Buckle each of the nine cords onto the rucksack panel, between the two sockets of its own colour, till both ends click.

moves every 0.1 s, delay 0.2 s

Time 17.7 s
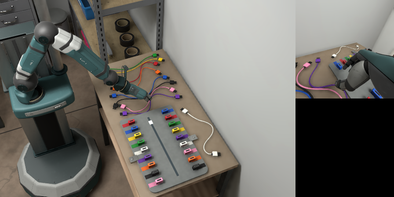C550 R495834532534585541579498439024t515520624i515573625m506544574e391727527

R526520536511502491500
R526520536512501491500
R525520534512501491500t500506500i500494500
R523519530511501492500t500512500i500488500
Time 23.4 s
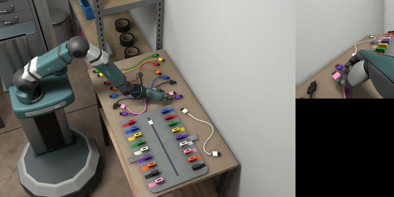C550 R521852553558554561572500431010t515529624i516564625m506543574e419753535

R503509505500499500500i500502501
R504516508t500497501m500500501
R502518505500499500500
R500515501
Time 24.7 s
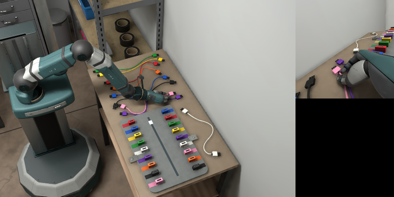C550 R523859555557554562573500432004t517534625i516561626m506543575e423759537

Rt499506500i501491499
Rt499506499i501491498
Rt498508499i501491497
Ri500497499
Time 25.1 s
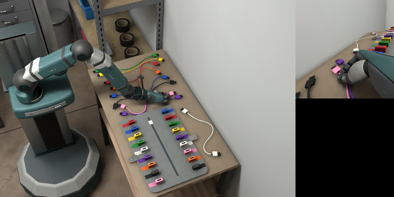C550 R522859555557554562573500432000t517538625i517556627m506543575e423759537

Rt499512496i502488496m500500499
Rt500523489i504477489m500500497
Rt502534482i507465481
Rt502533482i507467481m500500497
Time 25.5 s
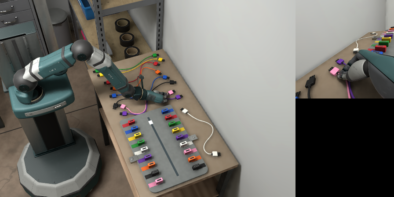C550 R522859555557554562573500432000t517540626i516553626m506543575e423759537

R498501498m500500497
R494502495m500500497
R490502491500501500500m500500497
R487502487500502500500m500500497
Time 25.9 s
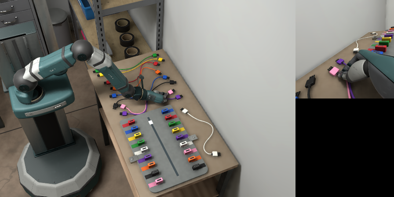C550 R522859555557554562573500432000t518542624i517550625m506543571e423759537

R487502485500502501500t501531483i507469482
R489502486500502501500t499516492i503486494m500500501
R492501489t497491500i500508500m500500505
R495497493t496479500i497521501m500500506
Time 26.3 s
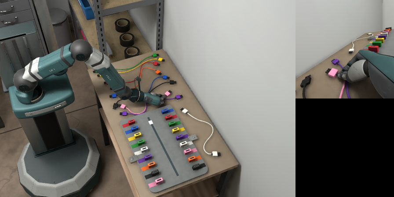C550 R518859551559554560572500430000t519542625i517550625m506544567e422757535

R497492497500500500500t496476500i495522500m500500505
R498486498500500500500t497479500i497518500
R497484496t499492500
R495486495500501500500t500499500
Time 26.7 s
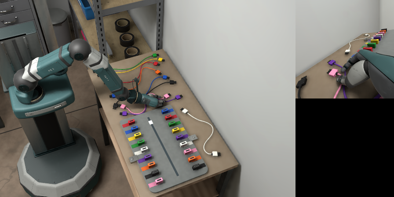C550 R516858548560554559570500429014t516526625i517566626m506543573e420755533

R495490496i499501500
R498495498t500502500
R499499499
hold
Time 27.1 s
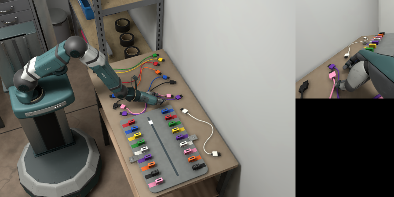C550 R514852546560554559570500428026t515519624i516574626m506543574e417750533

hold
Rt500508500i500491500
Rt500512500i500487500
Rt500512500i501486500
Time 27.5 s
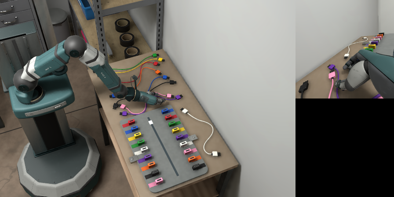C550 R514852546560555558570500428024t515520624i515574626m506543574e417750532

Rt500511500i500493500
Rt500503500i501494500
Rt500504500
Rt500503499i501493498
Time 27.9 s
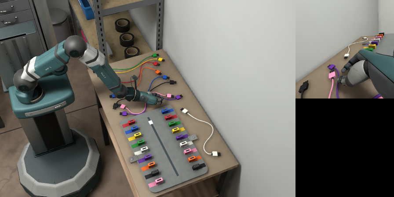C550 R514852546560555558570500428004t515533625i515561626m506543574e417750533

Rt500502500i500499500
R500500502t500501500
R500501510500498500500
R499502519500497500500
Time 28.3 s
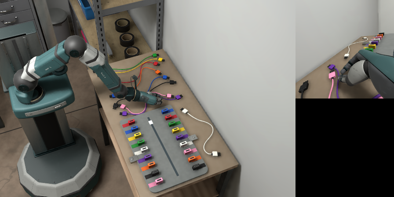C550 R514852546560554558570500428000t515536624i516556625m506543574e417750533

R498503527500495500500
R498504531500495500500
R499508530500495500500
R499512525500496500500
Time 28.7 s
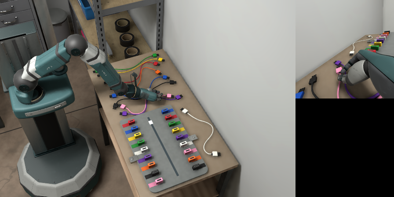C550 R513853555557555562574500432000t515536624i516558626m506543574e417751536

R500513514
R499512503
R498507495
R497503490500502500500
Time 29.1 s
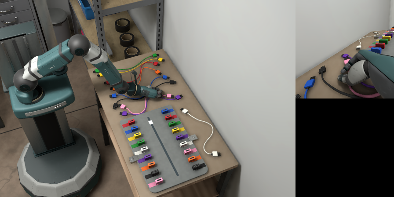C550 R513858563554555564577500436000t515536624i516558626m506543574e419754540

R496501487500502500500
R495501484500502500500
R495501482500503500500t498501500i500500499
R496501480500503501500
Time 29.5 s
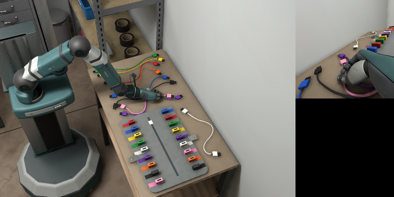C550 R512859559555554563575500434000t516536625i516557626m506543574e420755539

R497501480500503501500t497501500
R498500480500503500500
R500500481500503500500
R501501483500503500500t496501499
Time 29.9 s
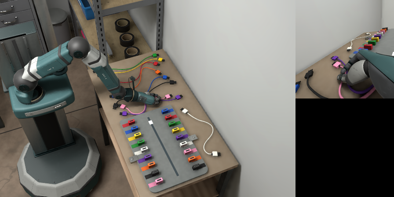C550 R511859551558554561572500431000t517536625i516557625m506543574e420754536

R501501485i500501501
R501501487499502500500
R501501489500502500500t495501499
R501499490
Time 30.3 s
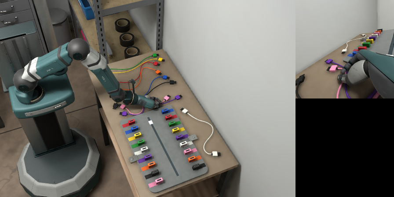C550 R511859545561554558569500428000t517536624i516557625m506543574e420754533

R500495494m500501502
R500489499t497491500i499508500
R506484502t500482500i499516499
R511485503t503484501
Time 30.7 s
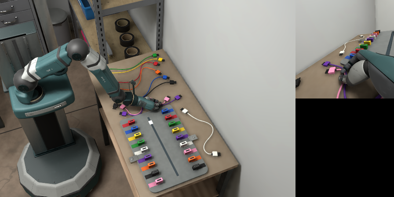C550 R511858542561554557568500427000t512537624i516558626m506543574e419753531

R513490503
R511495502
R506498500
R502499500499500500500
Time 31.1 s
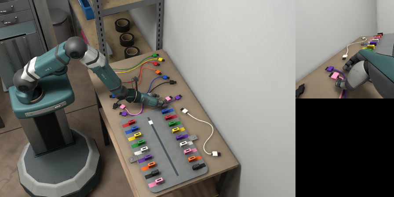C550 R516852543561554558568500427023t514520625i515573625m506544575e417751531

hold
R500499500500500500500
hold
hold
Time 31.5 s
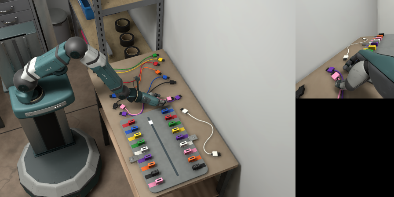C550 R517852543561555557569500427024t515519625i515574625m506544575e418751532

Rt501512500i500492501
Rt500514500i500490501
Rt500514499i500489500
Rt500503499i500496499m500500499
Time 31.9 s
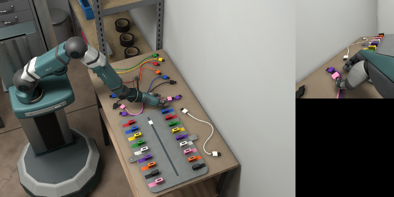C550 R517852543561555558569500427018t515524625i515570626m506544575e418751532

Rt501512496i502487496m500500498
Rt500503500i500495500m500500499
Rt500501501i500498501
Rt499498502i499501502m500500501
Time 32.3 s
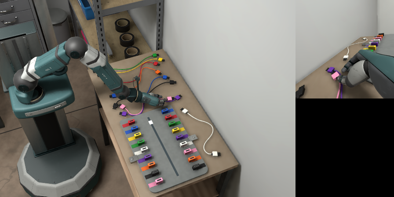C550 R517852543561555558569500427000t516537623i516558624m506544574e418751532

Rt501508497i502491497m500500499
Rt500501500i500499500m500500501
R498501503t500499500
R493502512500498500500
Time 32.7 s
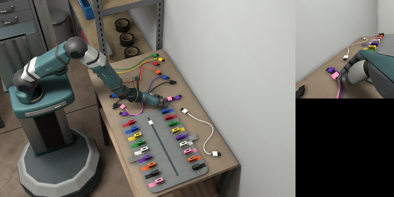C550 R517852543561555558569500427000t516540623i517554624m506544573e418751532

R487504521500496500500
R483506528500495500500
R484511527500495500500
R490516517
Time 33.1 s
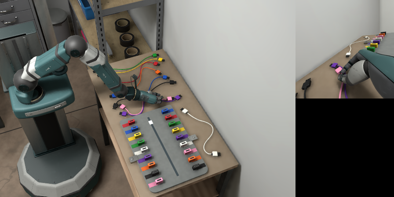C550 R513853549559555560571500430000t515537624i516557625m506544575e417750534

R497516505
R500509497
R501502491500502500500
R502501487500502500500
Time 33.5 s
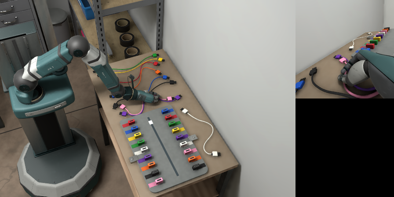C550 R510859555557554562574500433000t516536624i516557625m506544575e419753537

R503501484500503500500
R503500483500503500500t498500500
R503500482500503500500
R503500482500503500500
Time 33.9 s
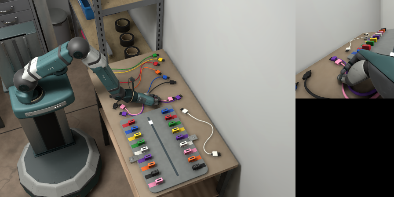C550 R510859550559554560571500430000t517536624i516556625m506544575e420754535

R502501484500503500500t497500500
R502501487i500501500
R502502487500502501500
R502502490500502501500m500501501
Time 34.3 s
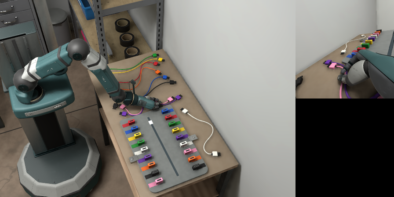C550 R511859543561554557569500427000t515536624i516557625m506543573e420754532

R501500494t498501500
R500495497
R501489499t498490500i499510500
R506484501t500483500i499516500
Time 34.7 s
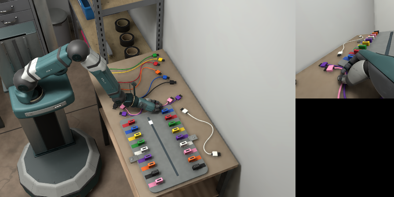C550 R512859539562555556567500426000t515536624i516558625m506543574e420754530

R510485501t501485500
R512489500
R510494499t501497500
Ri500501500
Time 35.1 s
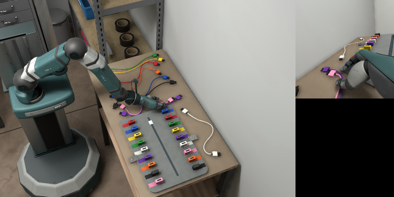C550 R515853539562555556567500426022t514521625i515572625m506544575e418751530

R501500500
hold
hold
R502491496500501500500
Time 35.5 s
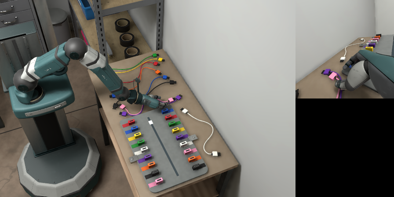C550 R517852539562555556567500426024t515519625i515574625m506544575e418751530

R504482490500502500500
R507475481500503500500
R511475473500505500500
R516481464500506500500
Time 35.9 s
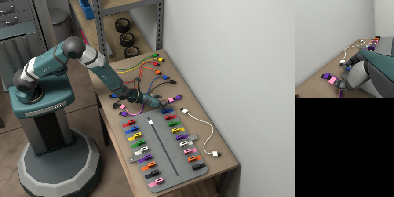C550 R518847536563555555566500425025t515519625i515574625m506544575e416749529

R520489456500507500500
R521496453500507500500
R520499453500507500500
R518501455500506500500
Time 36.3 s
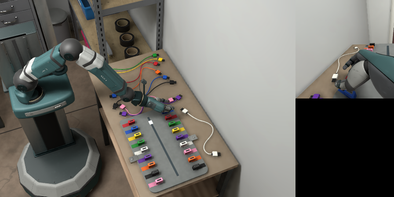C550 R526840520568555549559500419025t515519625i515574625m506544575e414747524

R515503460499506500500
R512505469500504499500
R508506479500503499500
R504504487
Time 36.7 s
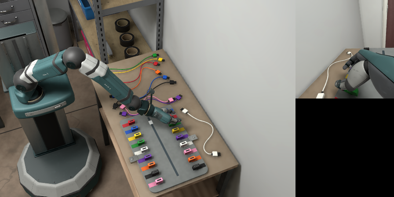C550 R534841503572555543551500414025t515519625i515574625m506544575e417752517

hold
R499500499
hold
B499500500
B492500500
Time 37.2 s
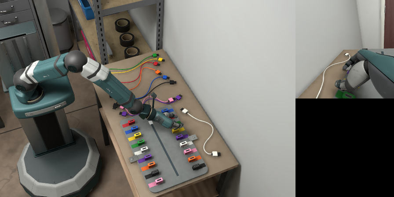C550 R535842498573555541549500413025t515519625i515574625m506544575e419755514

B479500500
B464500500
B452500501
B445500501
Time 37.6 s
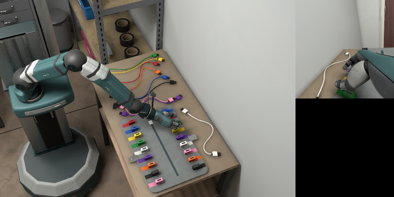C550 R534843501573555541549500413025t515519625i515574625m506544575e418755518

B442500501
B443500500
B450500500
B461500500
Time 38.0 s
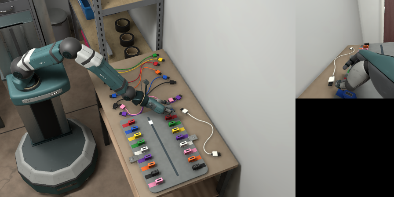C550 R525842523573555541550500413025t515519625i515574625m506544575e409755539

B475500501
hold
hold
hold
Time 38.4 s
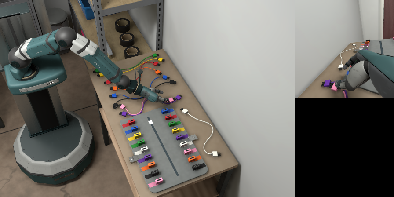C550 R518842540573555541550500413025t515519625i515574625m506544575e402755555

hold
hold
hold
hold
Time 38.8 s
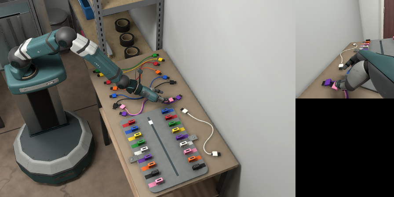C550 R518842540573555542550500413025t515519625i515574625m506544575e402755555

hold
R502507502
R505516503
R509524505500499500500
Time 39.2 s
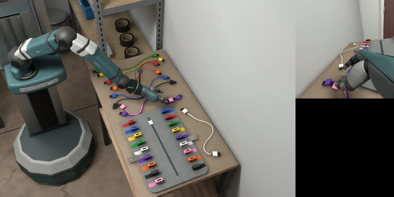C550 R518842540573555542550500413025t515519625i515574625m506544575e402755556

R510528507
R513526509500498500500
R515521510500498500500
R513515508
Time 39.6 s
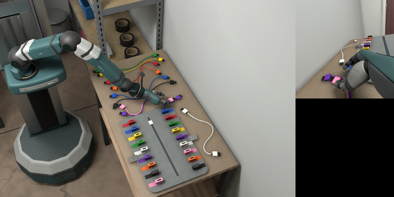C550 R522852542572555543551500414025t515519625i515574625m506544575e407763556

R510509506500499500500
hold
R501501501
Rm500500499
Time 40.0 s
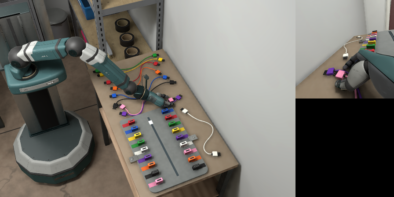C550 R528859546571555544553500415025t515519625i515574625m506544575e411772557

Rt500506500i500495500
hold
Rt500506500i500495500
Rt500505500i500495500
Rt500505500i500495500
